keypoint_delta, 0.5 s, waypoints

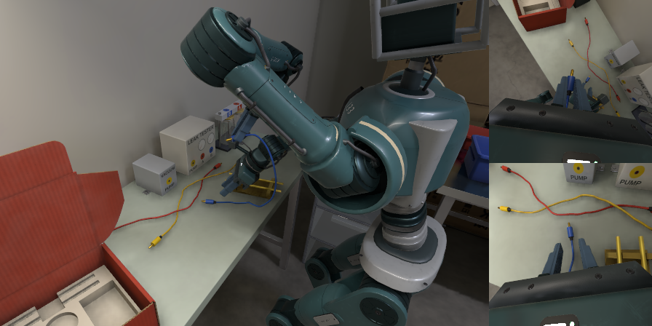R -41 603 781, -64 77 5, 7 -1 100, 31. L -3 356 680, -49 86 -15, -29 0 96, 13. Base. Camera 671, 2 54 84, 100 -3 0

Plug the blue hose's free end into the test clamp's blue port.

R457545504501501498501501498 L500500500503500488496500512
